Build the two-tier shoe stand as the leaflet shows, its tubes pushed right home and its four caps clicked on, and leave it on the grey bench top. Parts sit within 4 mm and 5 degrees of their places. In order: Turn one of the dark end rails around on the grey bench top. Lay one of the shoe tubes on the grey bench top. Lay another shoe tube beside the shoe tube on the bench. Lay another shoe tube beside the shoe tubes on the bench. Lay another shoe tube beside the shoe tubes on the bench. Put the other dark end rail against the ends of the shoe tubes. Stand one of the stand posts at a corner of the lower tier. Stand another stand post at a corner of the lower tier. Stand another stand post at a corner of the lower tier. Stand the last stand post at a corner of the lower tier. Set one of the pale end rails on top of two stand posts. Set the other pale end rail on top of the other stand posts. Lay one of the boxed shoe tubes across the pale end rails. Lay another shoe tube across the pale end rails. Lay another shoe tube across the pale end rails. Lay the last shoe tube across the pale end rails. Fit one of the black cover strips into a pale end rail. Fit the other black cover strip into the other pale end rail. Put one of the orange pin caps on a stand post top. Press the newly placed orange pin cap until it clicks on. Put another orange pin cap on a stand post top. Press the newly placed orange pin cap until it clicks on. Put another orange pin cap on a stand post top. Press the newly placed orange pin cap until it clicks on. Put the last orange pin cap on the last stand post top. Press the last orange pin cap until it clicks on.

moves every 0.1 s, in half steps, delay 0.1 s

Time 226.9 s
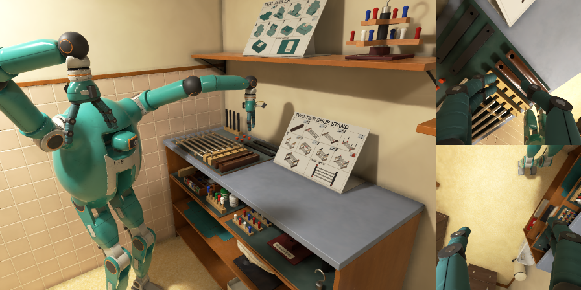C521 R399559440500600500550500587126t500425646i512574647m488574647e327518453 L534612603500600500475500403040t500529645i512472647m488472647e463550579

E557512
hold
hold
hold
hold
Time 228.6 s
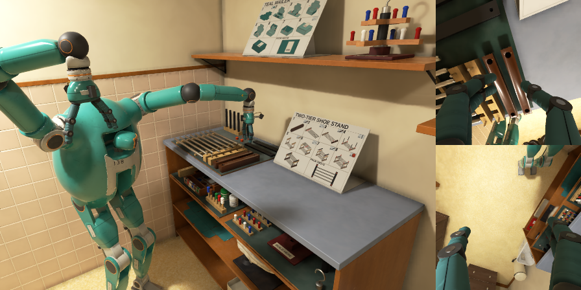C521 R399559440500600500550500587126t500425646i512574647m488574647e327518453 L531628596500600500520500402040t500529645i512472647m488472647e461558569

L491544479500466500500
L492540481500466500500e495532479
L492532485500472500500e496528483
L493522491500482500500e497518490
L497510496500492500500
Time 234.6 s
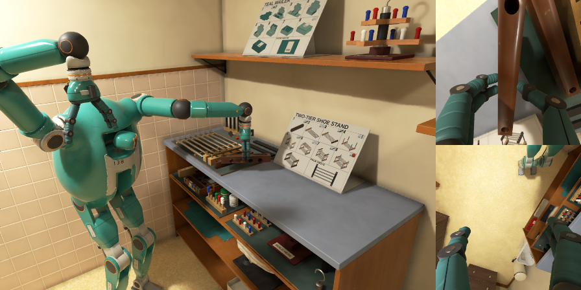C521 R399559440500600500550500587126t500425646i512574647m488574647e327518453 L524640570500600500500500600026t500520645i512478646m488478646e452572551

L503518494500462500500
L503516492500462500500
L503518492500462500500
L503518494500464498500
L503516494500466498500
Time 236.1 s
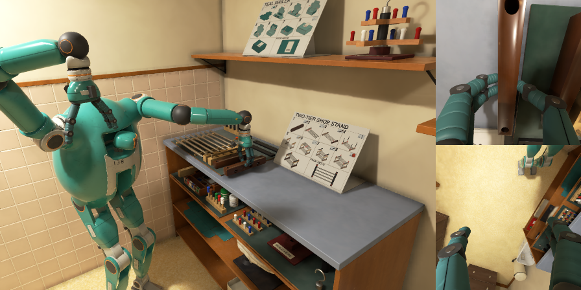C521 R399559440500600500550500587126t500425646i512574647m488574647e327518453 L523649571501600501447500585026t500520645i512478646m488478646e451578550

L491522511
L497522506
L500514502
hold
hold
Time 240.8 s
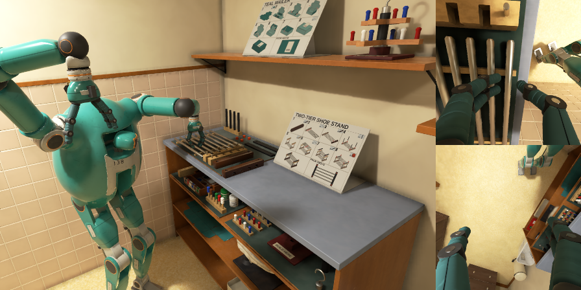C521 R398559440500600500550500587126t500425646i512574647m488574647e327518453 L457644628500600500415500448026t500522646i512480647m488479647e454571554

L464510556
L456512571
L451514578
L449516578
L454516571
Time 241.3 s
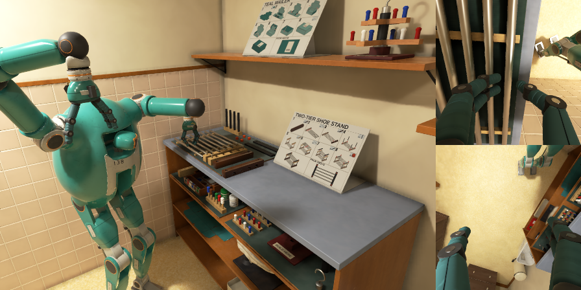C521 R399559440500600500550500587126t500425646i512574647m488574647e327518453 L446647645500600500415500447026t500522646i512480647m488479647e465575571

L462518558502500502500
L477528535
L490538515e505520525
L497540504e501516510
L500534502e499518504
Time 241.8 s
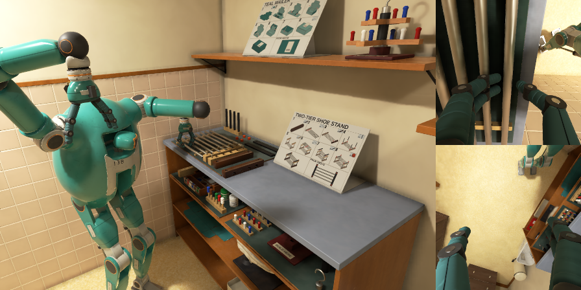C521 R399559440500600500550500587126t500425646i512574647m488574647e327518453 L439655655500600500415500448025t500522646i512480647m488479647e470582588

L502522500
Li500498501
L504520501i500497501m500497501
Li500495501m500496501
Lm500495502
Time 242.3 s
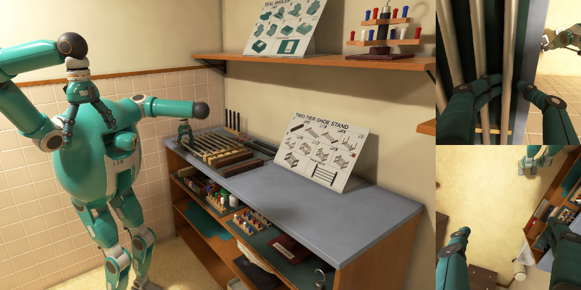C521 R398559440500600500550500587126t500425646i512574647m488574647e327518453 L438656655502600502415503447023t500522646i512483646m488482646e470583588

L506516501t500495499i500496501m500496501
L506506503t500494500i500497501m500497501
L506496503m500498501
L504496501t500495500
Lt500495500
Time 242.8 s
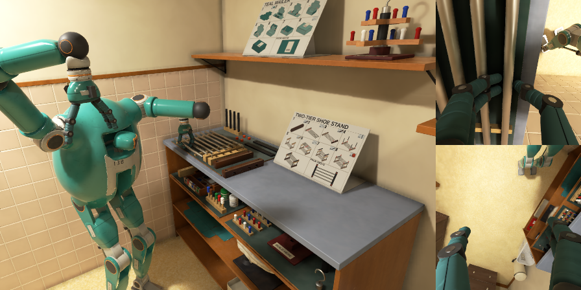C521 R399559440500600500550500587126t500425646i512574647m488574647e327518453 L439655656501600501415501447019t500517646i512481646m488481646e470583588

Lt500495500m500499500
Lt500495500
Lt500499500m500501500
Lt500496498i500503499m500504499
Lt500492496i500506498m500507498
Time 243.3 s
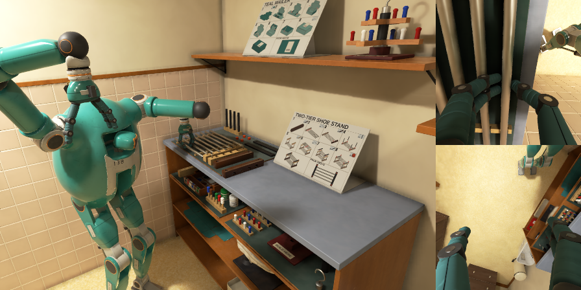C521 R398559440500600500550500587126t500425646i512574647m488574647e327518453 L439655655500600500415500447015t500512646i512480646m488481647e470583588

Lt500487493i500510497m500511496
hold
Li500509498
Lt500488495m500510497
hold
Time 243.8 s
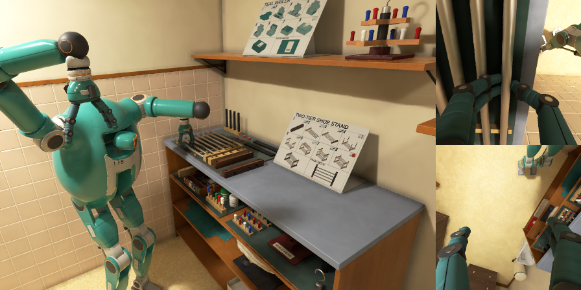C521 R398559440500600500550500587126t500425646i512574647m488574647e327518453 L439655655500600500415500447011t500510644i512482646m488482646e470583588

hold
hold
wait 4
L500474500
L503448496
L507424481
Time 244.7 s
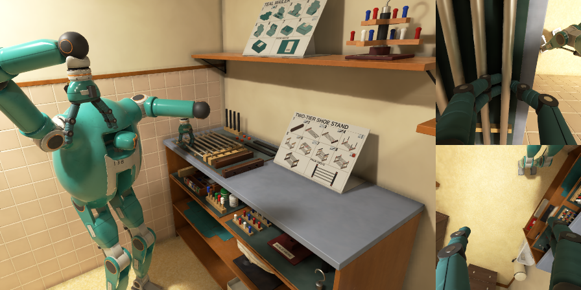C521 R399559440500600500550500587126t500425646i512574647m488574647e327518453 L439653656500600500415500447011t500510645i512482646m488483646e470582588

L513414463
L520424442
L526446425
L532472411498500500500
L532490409498498500500
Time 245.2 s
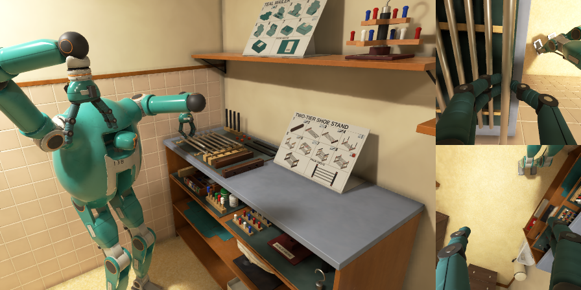C521 R398559440500600500550500587126t500425646i512574647m488574647e327518453 L443634644500600501415500447011t500510645i512482646m488483646e465569572

L526498425t500489495i500510496
L519500446
L510500473
L503500492
hold
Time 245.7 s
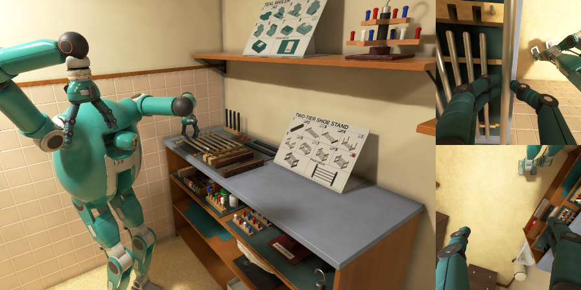C521 R398559440500600500550500587126t500425646i512574647m488574647e327518453 L449633627500600500415500447011t500510645i512483646m488483646e452569552

hold
hold
B504499500
L500500500 B512496500
B522493500
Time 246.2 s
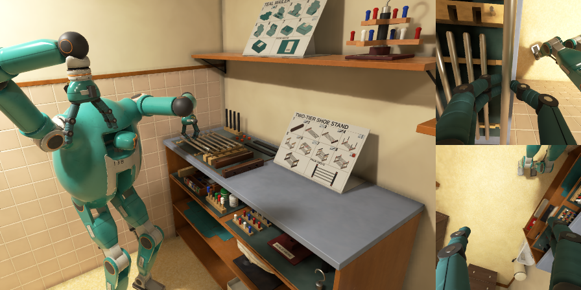C521 R399559440500600500550500587126t500425646i512574647m488574647e328518453 L449633627500600500415500447011t500510645i512483646m488483646e453569552

B531491500
B538488500
B545486500
B552484500
B557483500
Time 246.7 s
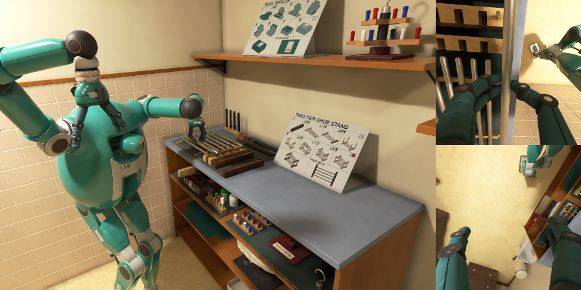C521 R411559427500600500550500587126t500425646i512574647m488574647e340518440 L462633613500600500415500447011t500510645i512483646m488483646e465569539

B561481501
B565480501
B567479500
B567479500
B567480500
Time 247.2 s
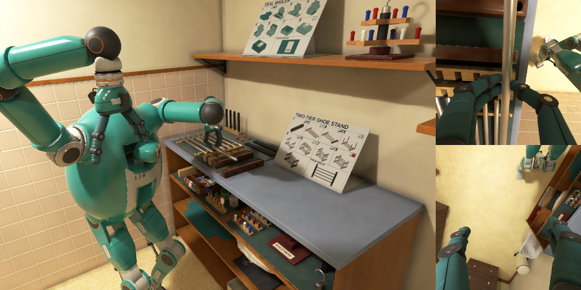C521 R435559401500600500550500587126t500425646i512574647m488574647e363518414 L485633588500600500415500447011t500510645i512483646m488483646e489569513

B565480500
B562481500
B559482500
B554483500
B548485500
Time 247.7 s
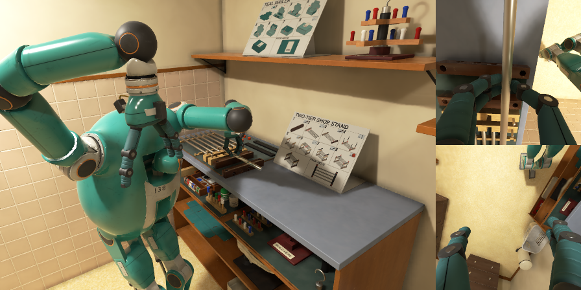C521 R459559374500600500550500587126t500425646i512574647m488574647e388518388 L510633561500600500415500447011t500510645i512483646m488483646e513569487

B541488501
B533490500
B525492500
B516495500
B507498500
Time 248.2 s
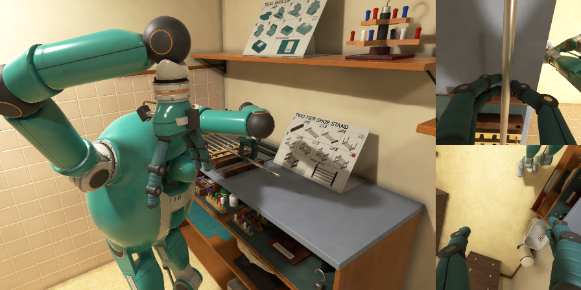C521 R474559358500600500550500587126t500425646i512574647m488574647e403518372 L525633545500600500416500447011t500510645i512483646m488483646e528569471

hold
hold
hold
hold
Lt500490496i500510496m500511496
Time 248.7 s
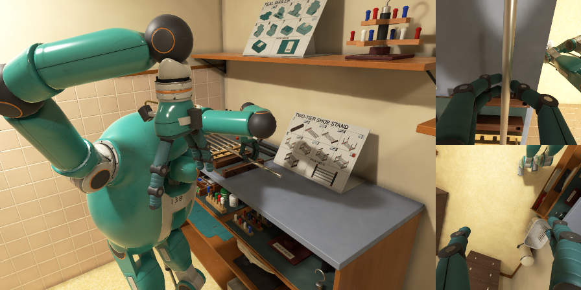C521 R475559358500600500550500587126t500425646i512574647m488574647e404518371 L525633544500600500416500447011t500510645i512483646m488483646e529569470

hold
hold
L507508479
L516518456
L523528432
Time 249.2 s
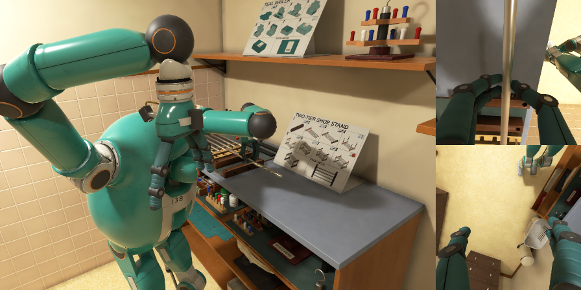C521 R475559358500600500550500587126t500425646i512574647m488574647e404518370 L526634543500600500416500446011t500511645i512483645m488483646e528570468

L527534417
L530536411
L529536415
L523528430
L516520452
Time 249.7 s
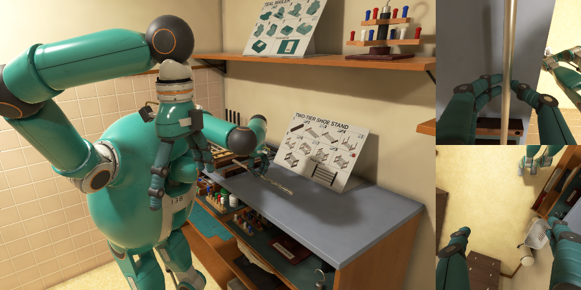C521 R475559357500600500550500587126t500425646i512574647m488574647e404518370 L533643522500600500415500447011t500511645i512483645m488483646e508577451

L509510475t500489495m500509497
hold
hold
hold
hold
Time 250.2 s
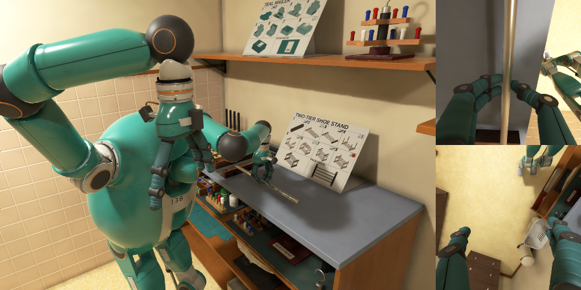C521 R475559357500600500550500587126t500425646i512574647m488574647e404518370 L536646515500600500416500447011t500511645i512483645m488483646e502579448

L497518506e506506503
L494540511498500498500e509520505
L492550513e511532508
L490546515e511532508
L490534515500502500500
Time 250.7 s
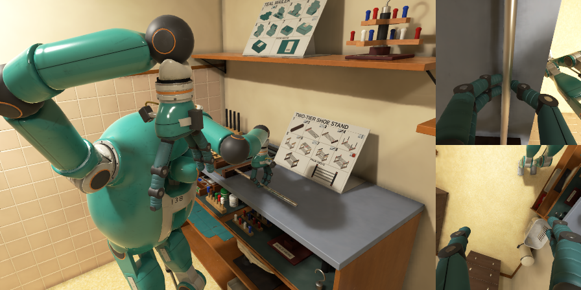C521 R475559357500600500550500587126t500425646i512574647m488574647e404518370 L535653517501600499416500446011t500511645i512483645m488483646e504583449

L490520517
L487508520
L485504522
L485500524
L485500522
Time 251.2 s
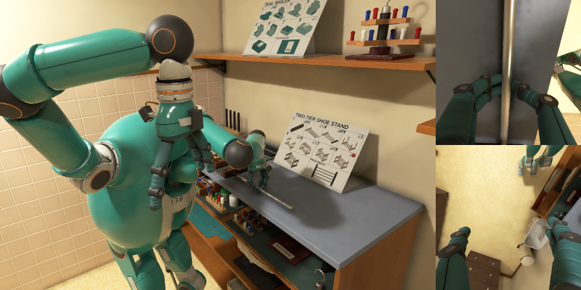C521 R475559357500600500550500587126t500425646i512574647m488574647e404518370 L532658522501600499415500447011t500511645i512483645m488483646e508588452

L492500515
hold
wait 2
Lt500491496i500507497m500507498
Lt500497499i500502499m500502499
Lt500501500i500499500m500499500
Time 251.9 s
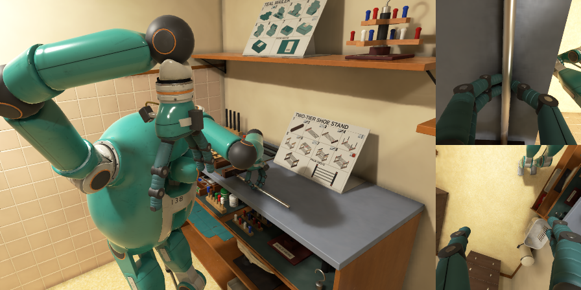C521 R475559357500600500550500587126t500425646i512574647m488574647e404518370 L530658524501600499415500447011t500511645i512483645m488483646e510589454

Lt500502500i500498500m500498500
Lt500503500i500497500m500497500
Lt500504500i500496500m500496500
Li500497500m500497500
Lt500506500i500499500m500499500
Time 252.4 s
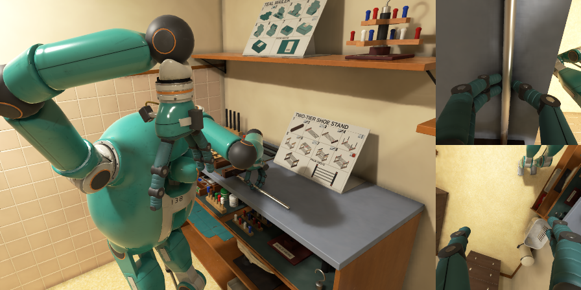C521 R475559357500600500550500587126t500425646i512574647m488574647e404518370 L530658525501600499415500447018t500515646i512480646m488480646e510589454

Lt500505500i500502501m500501501
Li500502501
L500496500i500501501m500501500
L498476500
L497456508t500501500i500499500
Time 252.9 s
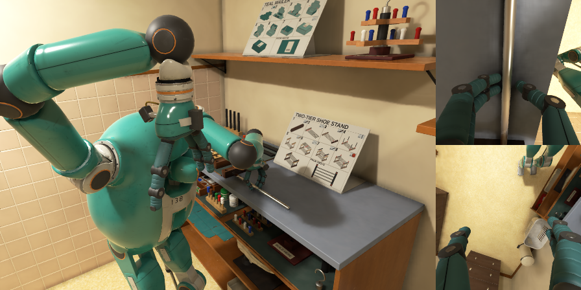C521 R475559357500600500550500587126t500425646i512574647m488574647e404518370 L530658525501600499415500447024t500521646i512480647m488479647e510589454

L495454540m500499500
L492462576
L487472599
L486478605
L482484605
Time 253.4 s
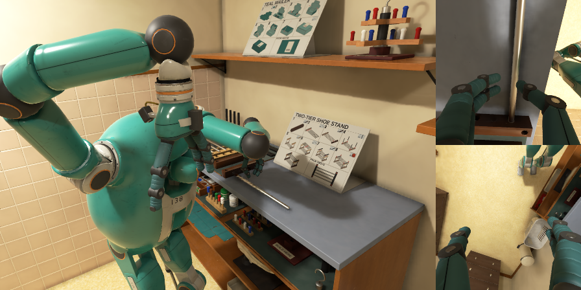C521 R475559357500600500550500587126t500425646i512574647m488574647e404518370 L528647539501600499415500447026t500522646i512479647m488479646e525584464

L478486606502500500500
L472490605e563502619
L468492603
L463496600
L457498599
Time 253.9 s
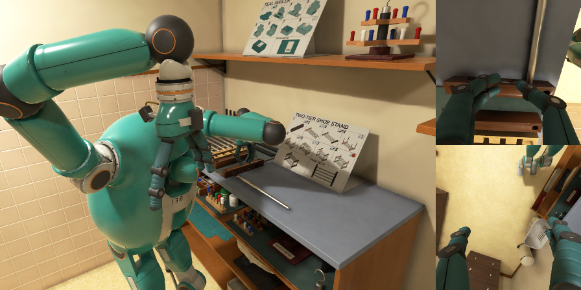C521 R475559357500600500550500587126t500425646i512574647m488574647e404518370 L521644567501600499415500447026t500522646i512479647m488479646e544585496

L451500596
L447502594
L443502591502500500500
L438500591
L434500586
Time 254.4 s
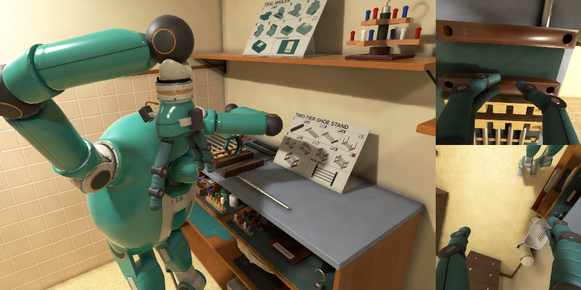C521 R475559357500600500550500587126t500425646i512574647m488574647e404518370 L508644592501600499415500447026t500522646i512479647m488479646e547587530

L430500584
L427500579
L424500575e457498599
L420502570502500502500
L416500568
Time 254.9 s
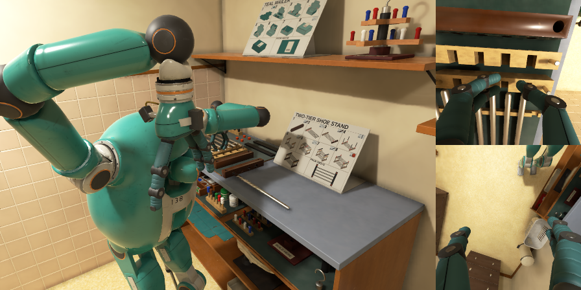C521 R475559357500600500550500587126t500425646i512574647m488574647e404518370 L488644614501600499415500447026t500522646i512479647m488479646e538586559

L415500563
L418500558
L435500546e443458561
L455500532e459456539
L478500515e475472521
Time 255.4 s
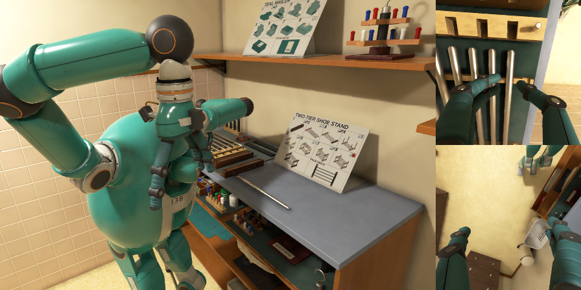C521 R475559358500600500550500587126t500425646i512574647m488574647e404518370 L467644631500600500415500447026t500522646i512479647m488479646e522578581

hold
L500502500
hold
L498502502
L490504515e484478512
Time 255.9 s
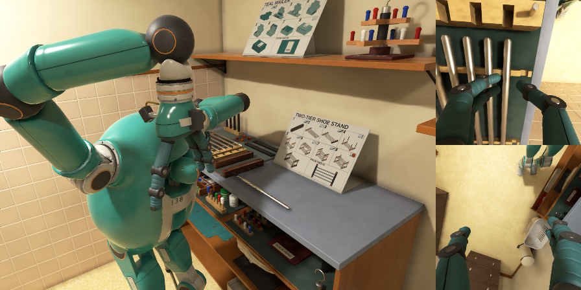C521 R475559357500600500550500587126t500425646i512574647m488574647e404519370 L464644633500600500415500447026t500522646i512479647m488479646e519574583

L481506534e456446526
L471508555e420414540
L461512569500502500500
L454512577
L453512581e375476542
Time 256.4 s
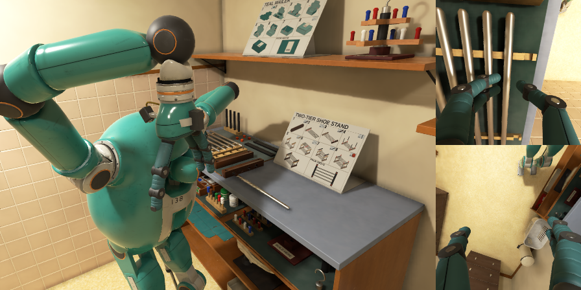C521 R475559357500600500550500587126t500425646i512574647m488574647e404518370 L458646643500600500415500448026t500522646i512479647m488479646e503558591

L456516573e397512535
L466522558e422532526
L479528536e451536518
L492536517e474532511
L499538506e489526507
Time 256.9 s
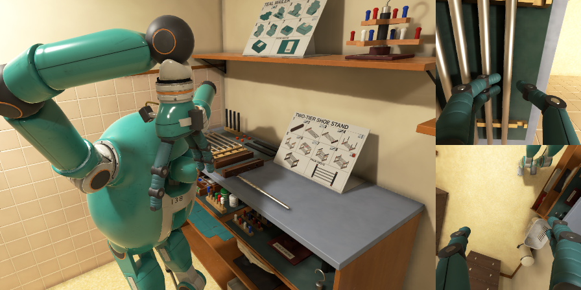C521 R475559357500600500550500587126t500425646i512574647m488574647e404518370 L448651660500600500415500448026t500522646i512479647m488479646e478560599

L500534500e495522505
L504522501e500514502
hold
L508520501
Li500497501m500496501
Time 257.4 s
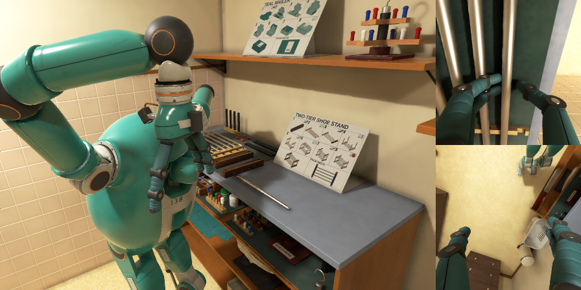C521 R475559357500600500550500587126t500425646i512574647m488574647e404518370 L447655661500600502415501448023t500522646i512482646m488482646e476564600

Li500496501
L508514501t500496500i500497501m500497501
L508506501t500495500i500498501
L510496501m500498501
L510494501t500495500
Lt500495500
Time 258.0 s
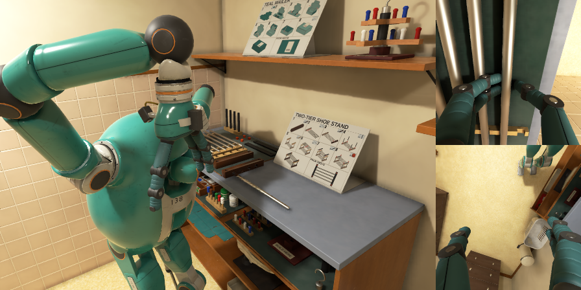C521 R475559357500600500550500587126t500425646i512574647m488574647e404518370 L447655661500600501415500448019t500518645i512482646m488482646e477564600

Lt500495500
Lt500495500
Lt500495500
Lt500497499i500502500m500502500
Lt500493496i500506498m500505498
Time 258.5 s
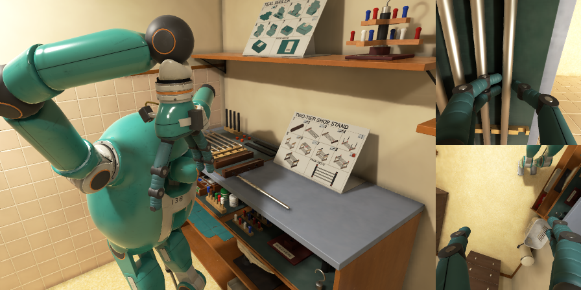C521 R475559357500600500550500587126t500425646i512574647m488574647e404518370 L447654661500600500415500448014t500512646i512481646m488481646e477564600

Lt500489494i500509497m500509497
Lt500487494i500510497m500509497
Lt500487494m500509497
hold
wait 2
L502476498
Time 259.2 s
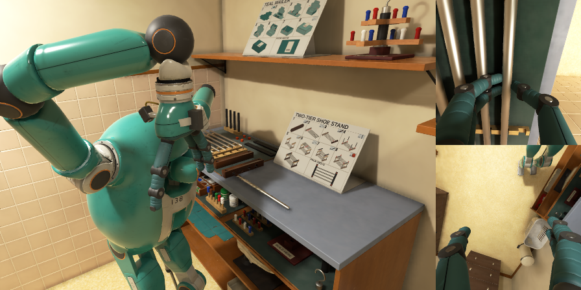C521 R475559357500600500550500587126t500425646i512574647m488574647e404518370 L447655661500600500415500448011t500511645i512483646m488483646e477564600

L509454491
L527454461
L548466430
L558476413
L560480411
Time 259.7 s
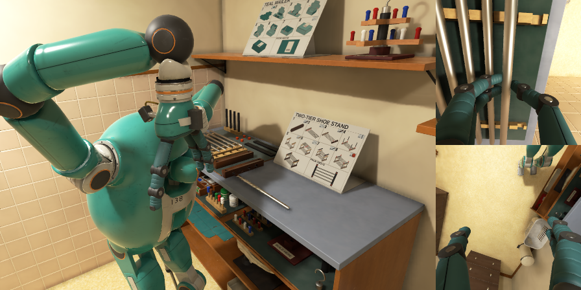C521 R475559357500600500550500587126t500425646i512574647m488574647e404518370 L453646653500600500415500448011t500511645i512483646m488483646e492558596

L560484411
L560484409
L562486409e586500431
L564490410e578498426
L562492409e573500419
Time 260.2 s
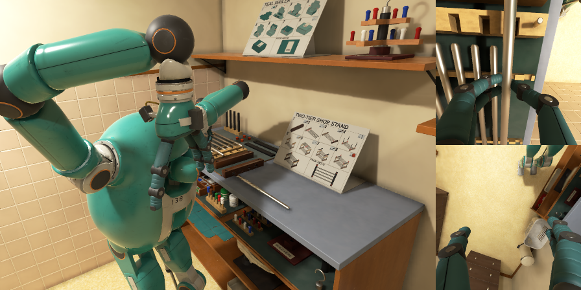C521 R475559357500600500550500587126t500425646i512574647m488574647e404518370 L470642629500600501415500448011t500511645i512483646m488483646e520558579

L560494409e568504414
L563498407
L564498410
L564498410498498500500
L562500409
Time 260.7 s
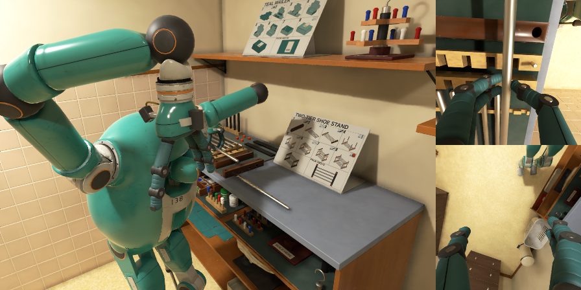C521 R475559357500600500550500587126t500425646i512574647m488574647e404518370 L487641605500600501415500448011t500511645i512483646m488483646e538558555

L562500409
L562500409
L562498409
L562498409498500498500
L562500409
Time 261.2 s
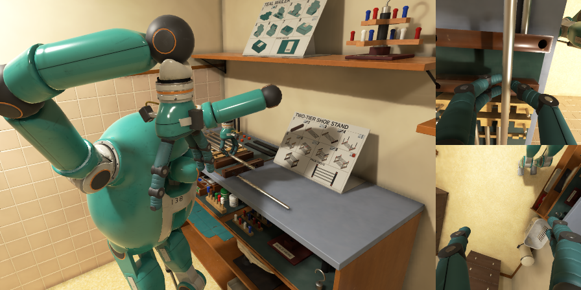C521 R475559357500600500550500587126t500425646i512574647m488574647e404518370 L504641580500600500415500447011t500511645i512483646m488483646e545556523

L562500409
L562500411
L562502409i500510496
L564506410
L564508412e444492404
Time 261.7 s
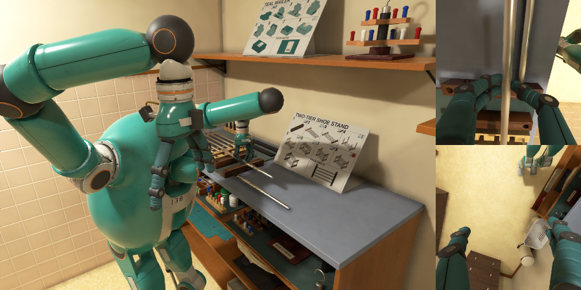C521 R475559357500600500550500587126t500425646i512574647m488574647e404518370 L521641556500600500415500447011t500511645i512483646m488483646e538554489

L562508411e440494417
L562508411e441500426
L562510413498498500500e444504436
L557512417e452508449
L547506434e463506463
